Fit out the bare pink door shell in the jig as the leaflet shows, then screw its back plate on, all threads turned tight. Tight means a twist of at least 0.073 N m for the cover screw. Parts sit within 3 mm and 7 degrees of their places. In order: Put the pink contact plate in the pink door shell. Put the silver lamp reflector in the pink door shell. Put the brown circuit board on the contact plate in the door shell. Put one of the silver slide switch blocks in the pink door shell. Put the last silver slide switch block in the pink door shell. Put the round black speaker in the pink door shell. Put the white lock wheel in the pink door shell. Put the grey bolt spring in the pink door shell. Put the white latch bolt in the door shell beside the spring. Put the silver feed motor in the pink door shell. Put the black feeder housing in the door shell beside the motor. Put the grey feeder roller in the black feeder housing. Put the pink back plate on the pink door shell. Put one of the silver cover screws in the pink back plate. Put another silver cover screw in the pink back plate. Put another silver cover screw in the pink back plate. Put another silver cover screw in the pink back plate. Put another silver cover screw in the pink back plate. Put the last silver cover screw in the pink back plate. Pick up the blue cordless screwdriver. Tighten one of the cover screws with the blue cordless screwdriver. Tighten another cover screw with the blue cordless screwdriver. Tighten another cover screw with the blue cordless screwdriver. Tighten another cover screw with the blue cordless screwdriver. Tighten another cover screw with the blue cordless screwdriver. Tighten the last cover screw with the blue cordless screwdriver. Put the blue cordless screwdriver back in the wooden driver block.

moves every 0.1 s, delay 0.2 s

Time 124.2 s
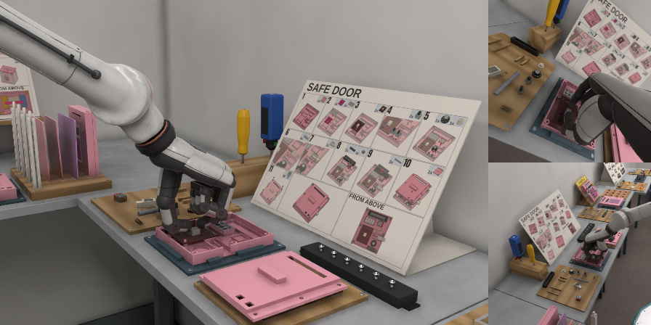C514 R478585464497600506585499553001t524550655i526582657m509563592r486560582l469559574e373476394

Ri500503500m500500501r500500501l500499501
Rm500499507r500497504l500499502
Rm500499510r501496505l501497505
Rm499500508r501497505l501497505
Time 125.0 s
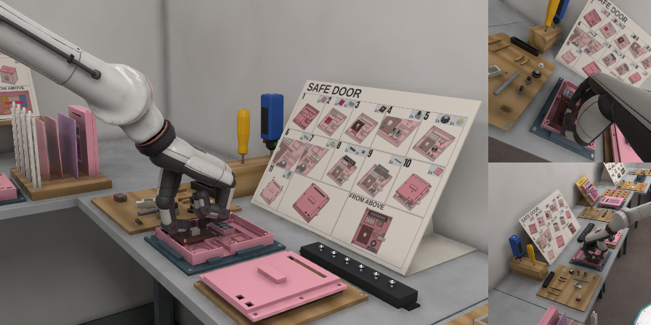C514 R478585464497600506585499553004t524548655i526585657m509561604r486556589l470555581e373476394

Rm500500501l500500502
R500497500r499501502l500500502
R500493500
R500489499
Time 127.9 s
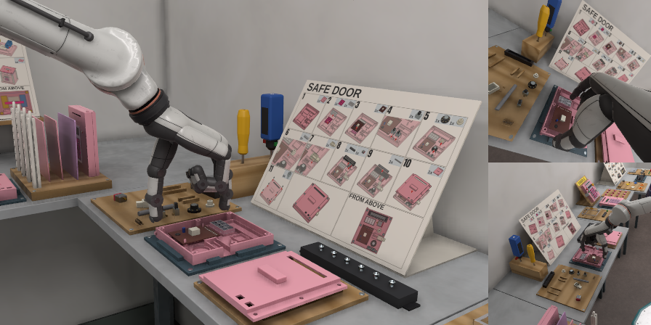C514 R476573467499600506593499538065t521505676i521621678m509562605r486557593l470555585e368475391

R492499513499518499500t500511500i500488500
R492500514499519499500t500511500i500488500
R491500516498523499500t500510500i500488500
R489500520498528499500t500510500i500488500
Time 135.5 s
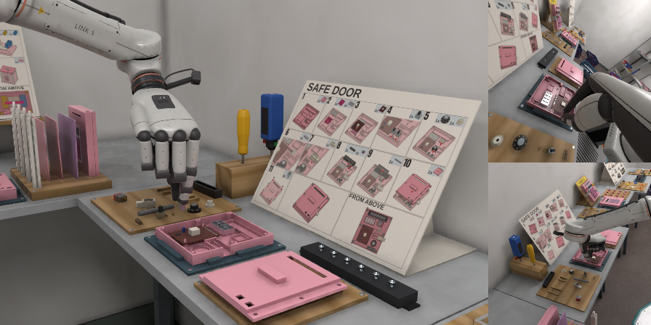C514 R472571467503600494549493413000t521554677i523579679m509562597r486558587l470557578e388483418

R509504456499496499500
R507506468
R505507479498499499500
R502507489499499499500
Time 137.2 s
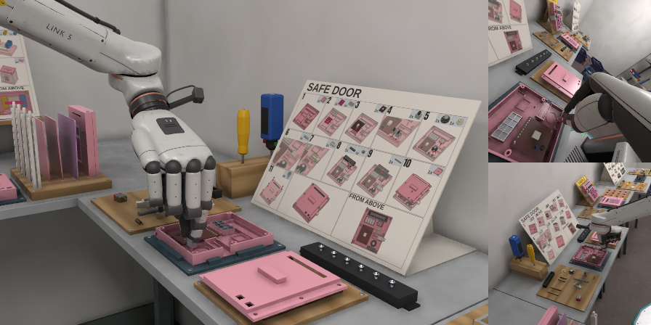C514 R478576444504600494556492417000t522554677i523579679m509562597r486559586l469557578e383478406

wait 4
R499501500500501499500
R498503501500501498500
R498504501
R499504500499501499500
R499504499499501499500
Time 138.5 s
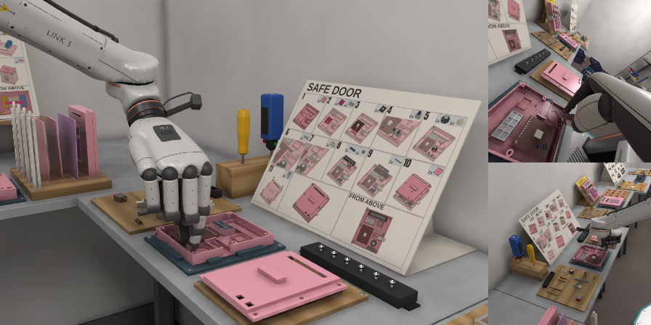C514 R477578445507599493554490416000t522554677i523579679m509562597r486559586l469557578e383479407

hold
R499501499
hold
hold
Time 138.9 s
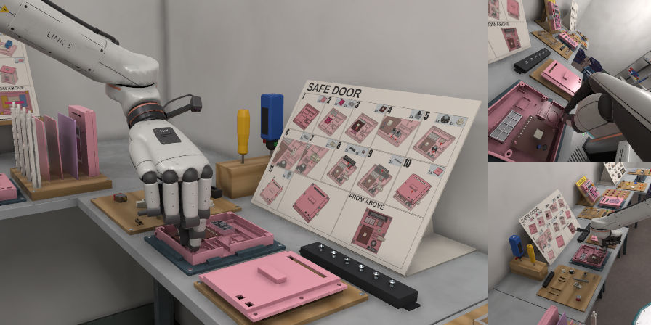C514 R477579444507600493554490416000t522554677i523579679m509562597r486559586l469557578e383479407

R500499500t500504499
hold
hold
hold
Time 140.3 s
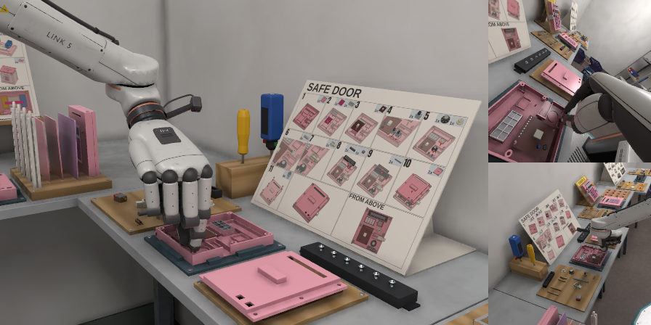C514 R477579444507600493554490416001t522550677i523582679m509562597r486559586l469557578e383479407

Rt500497500
Ri500501500
Rt501498500
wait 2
Ri500502500r500500501
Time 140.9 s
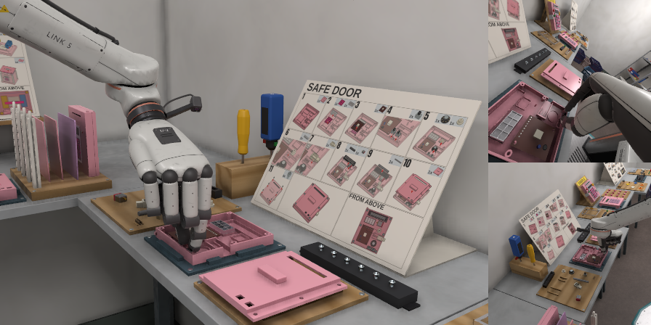C514 R477579444507600493554490416005t522547676i523583678m509563597r486559586l469557578e383479407

R499497499m500500503r500500503l500500502
R499493500t500500501m500499505r500498504
R497488504t499502501m500499505r500498504l500500502
R494486510500498500500t499503500m500500503r500500503l500500502
R489487521500496500500m500500503r500500503l500500502
R483490533500494500500i500499500r500500503l501500502
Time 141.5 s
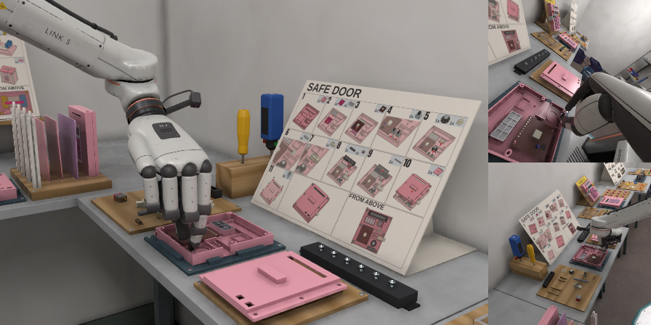C514 R476575446507600493555490417004t522548677i523585679m509562603r486557591l469557581e382478406

R477495545500492501500
R473499551500490501500l501499501
R471500555501490501500
R471500555501490502500l500499501
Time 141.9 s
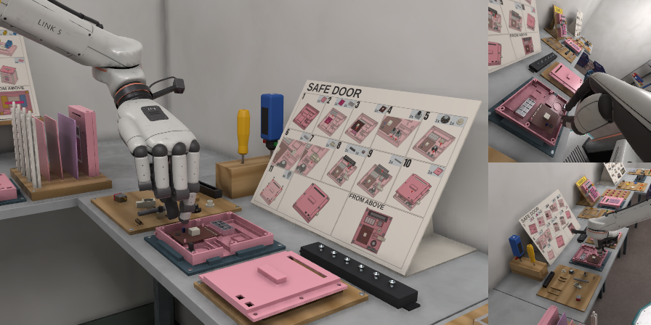C514 R468572462507600493562490423002t521549677i523584679m509562605r486557594l469557583e381479411

R476501547501491502500
R480502538501492501500
R486503525501495501500
R492502515501497501500l501500501
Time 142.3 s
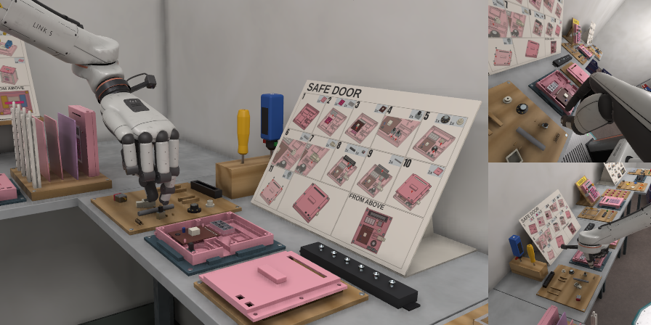C514 R456573486507600493574490433002t521549677i523584679m509562605r486557594l469556584e380482420

R497501506
hold
hold
hold
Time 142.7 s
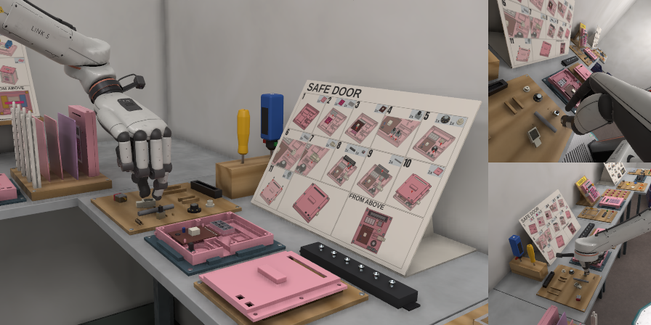C514 R454573490507600494575491435002t521549677i523584679m509562605r486557594l470556585e380482422

hold
hold
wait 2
R502500500
R504501501
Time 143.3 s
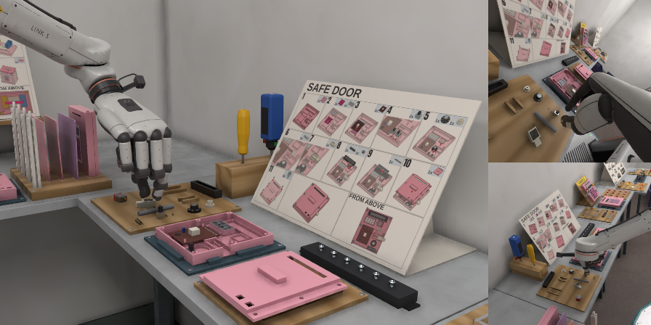C514 R454573490506600494576491435002t521549677i523584679m509562605r486557594l470556585e380482421

R506504502
R507506502
R507508502501500500500
R505509501
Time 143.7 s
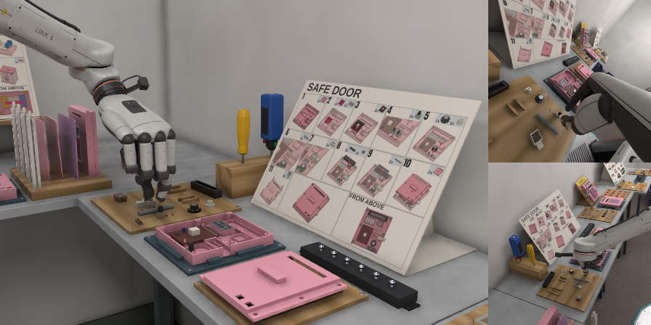C514 R457576491506600494575492435002t521549677i523584679m509562605r486557594l470556585e382483423

R502510500
R500509500500501500500
R500506499
R500503499
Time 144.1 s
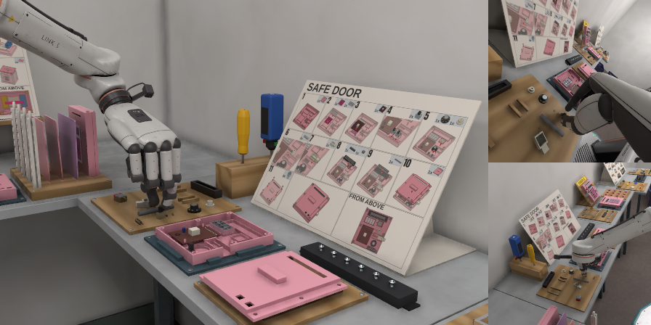C514 R458580492506600495575492434002t521549677i523584679m509562605r486557594l470556585e383484425

hold
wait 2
Rt500505500i500494500
hold
Rt500505500i501493500
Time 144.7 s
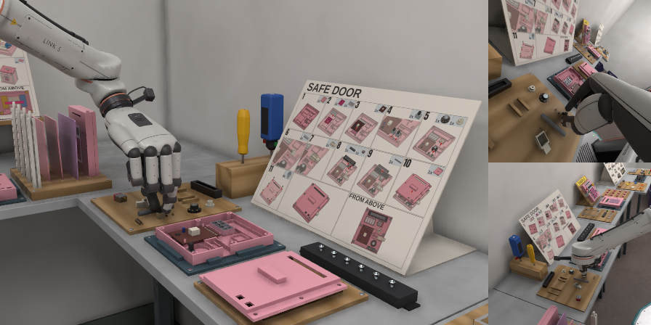C514 R458581492506600495575492434002t521549677i523584679m509562605r486557594l470556585e383484425

Rt500505500i501494500
Rt500502499i501496498r500500499
R499497499t500503498i501495497m500500497r500501497l500500497
R499493499t500504498m500500496r500500496l500500496
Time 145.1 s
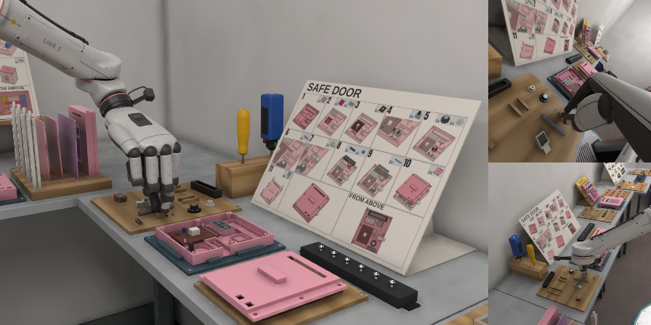C514 R458580492506600495575492434000t521554677i523578680m509562605r486557594l470556585e383484425

R500489500i500497499m500500495r500500496
R500486499500499500500m500500496r500501496l501501497
R501483498500498500500
R502483494500495500500
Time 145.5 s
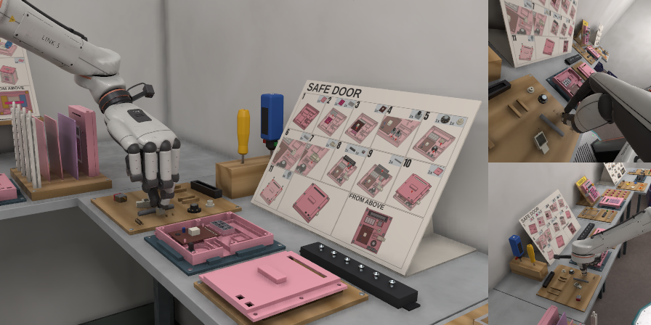C514 R458577492506600495575492434000t521554676i523578678m509562600r486557590l470556581e383484424

R504486488500490500500t501503499i501496499m500500498r500501498l500500499
R507490480501484500500
R510494472501477500500
R512497466501472500500
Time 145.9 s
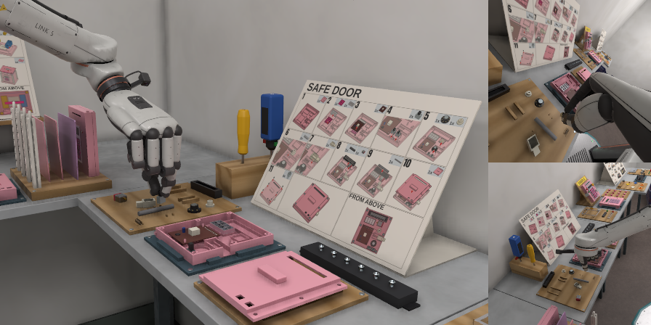C514 R460571487507600496584492447000t522554676i523578678m509562597r486558586l470557579e379480415

R513499463501469500500
R513499462501468499500
R513500461501468499500
R512500466501472499500
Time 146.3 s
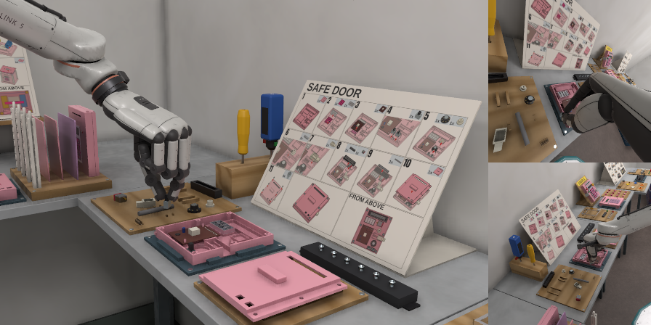C514 R466570471507600499599493491000t522554676i523578678m509562597r486559586l469557578e368475393

R509499475501479499500
R507499481501484499500
R507499483501486499500
R507500483501486499500
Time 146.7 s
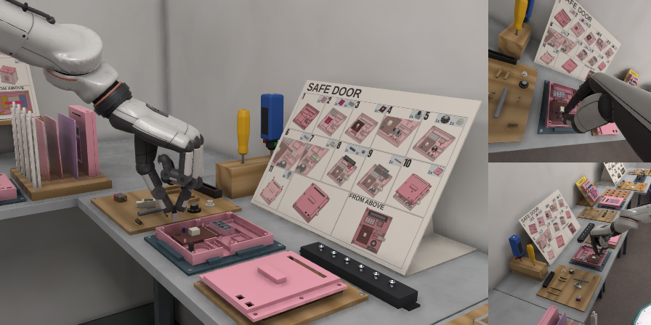C514 R470571461507600502597493523000t522554676i523578678m509562597r486559586l469557578e359476384

R507501484501487499500
R506504485500489499500
R505504487500490500500
R505505488500490500500
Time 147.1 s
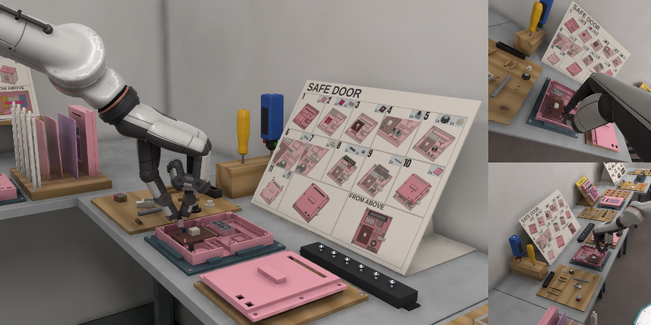C514 R473572453507600504589492545000t522554676i523578678m509562597r486559586l469557578e356476384

R504507491500492500500
R502508494500495500500
R501506498
hold
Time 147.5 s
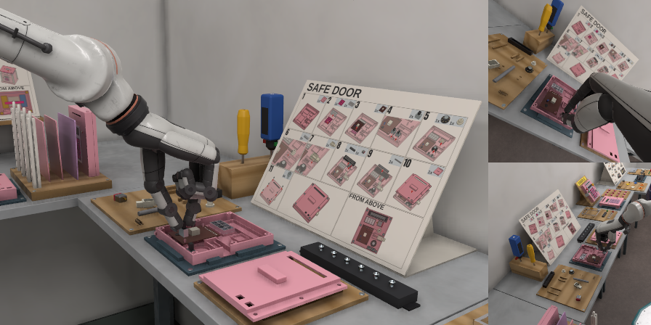C514 R474574449506600504583492555000t522554676i523578678m509562597r486559586l469557578e357476386

R499501500
hold
hold
hold
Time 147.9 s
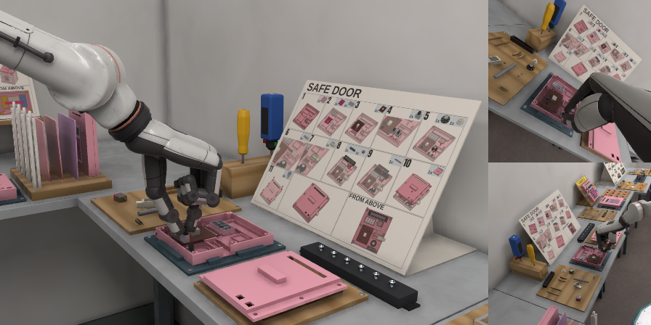C514 R475576449506600504583492555000t522554676i523578678m509562597r486559586l469557578e358476386

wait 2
R500500500500501500500
R500502500500503501500
R500504500499504502500
R500504501498504502500
R500503501498504502500
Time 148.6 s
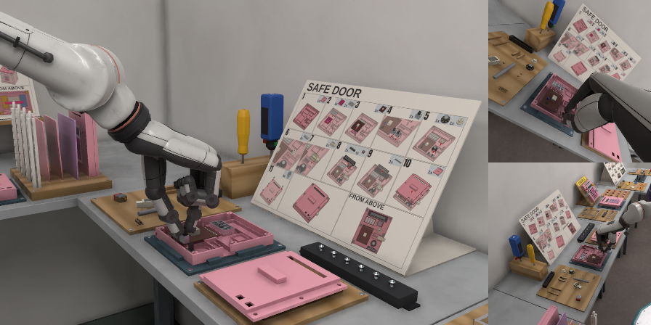C514 R475576449505600504585493553000t522554676i523578678m509562597r486559586l469557578e358476386

R500503500499503501500
R501503500
R501503500
R501503500
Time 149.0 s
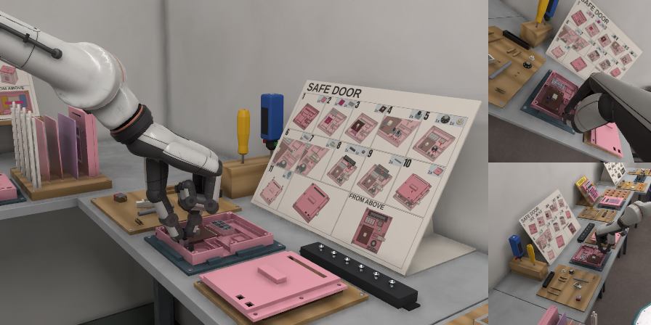C514 R475578449503600502587496548000t522554676i523578678m509562597r486559586l469557578e360476387

R501502500
R500502500
R500502500
R499502500
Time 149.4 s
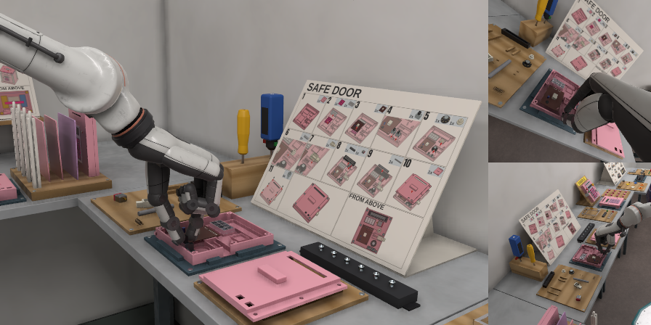C514 R475579449503600502587496549000t522554676i523578678m509562597r486559586l469557578e361475387

hold
hold
hold
R500500500t501502500i500498500
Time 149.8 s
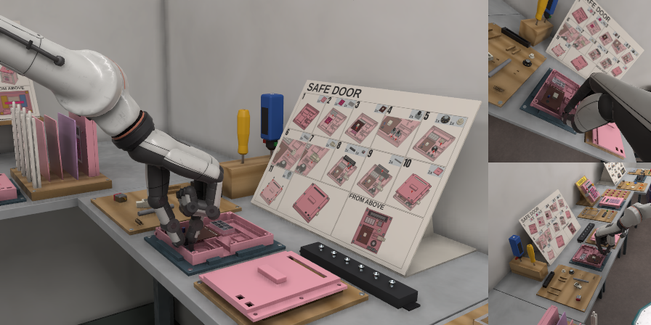C514 R475580449503600502587496549000t522554676i523578678m509562597r486559586l469557578e361475387

Rt501500500i500499500
Rt500499500i500501500
Rt500498500i500502500
Rt500498500i500503500
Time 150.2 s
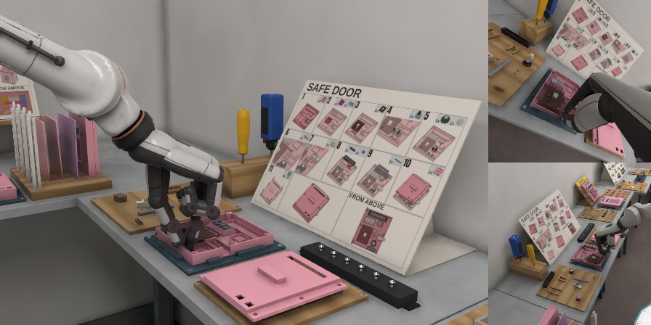C514 R475580449503600502587496549000t522553676i523578679m509562597r486559586l469557578e361475387

Rt500498500
Rm500500501
Rt499500500i500502500m500500503r500500503l500500502
Ri499502499m500499505
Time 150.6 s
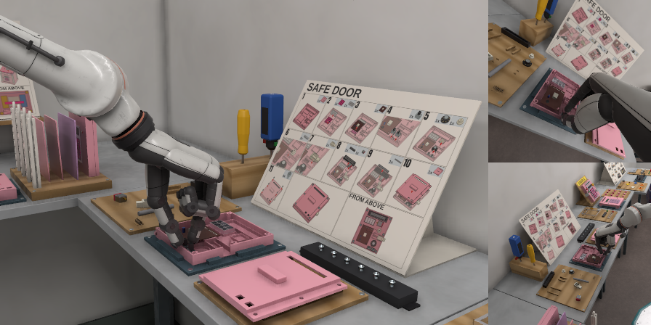C514 R475580449503600502587496549000t522551676i523581679m509562597r486559586l469557578e361475387

Rm500499505r500500503l500500502
Rm500500503r500500503l500500502
Rm499501503l500500502
Rr500500503l501500502
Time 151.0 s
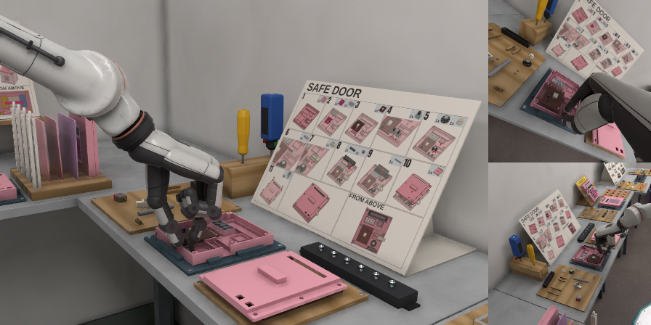C514 R475580449503600502587496549000t521551677i523582678m509561603r486558590l469557581e361475387

Rr500499502
Rm500500501l501499501
R500499500r500499501l500499501
R500498500l500499501
R500497500
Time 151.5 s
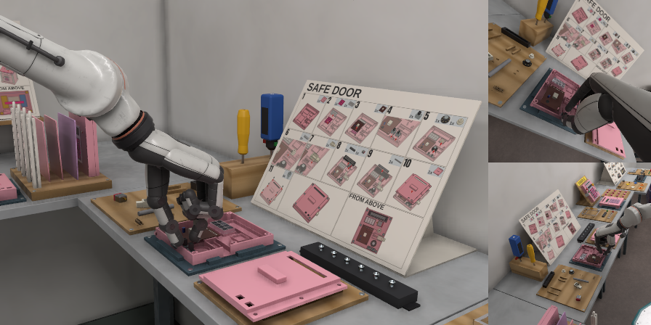C514 R475580449503600502587496549000t521551677i522583678m509562605r486557593l470556584e361475387

R499496500
hold
hold
R500499500
